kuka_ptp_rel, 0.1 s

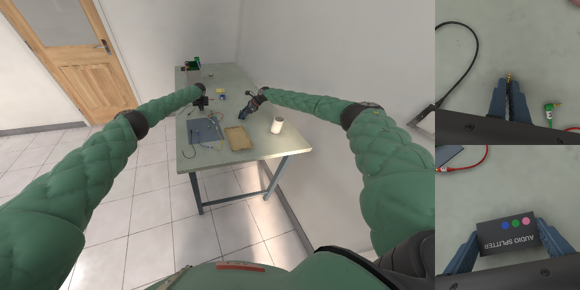R joints 78 42 -93 64 116 -53 123, 1008 -316 18, 23 53 -82, 92 -40 0, 80. L joints 77 4 -85 40 64 -61 -144, 1119 -26 16, 42 -3 -91, -9 -100 0, 6. Torso joints 660. Camera 148 -16 620, 69 -9 -72, -14 -99 0

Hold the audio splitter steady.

R: PTP_REL {A1 0.00, A2 0.05, A3 0.00, A4 0.06, A5 -0.01, A6 0.02, A7 0.02}
R: GRIP(69.5)
L: PTP_REL {A1 -0.24, A2 2.11, A3 -0.27, A4 4.19, A5 -0.87, A6 -0.71, A7 2.20}
L: GRIP(0.0)
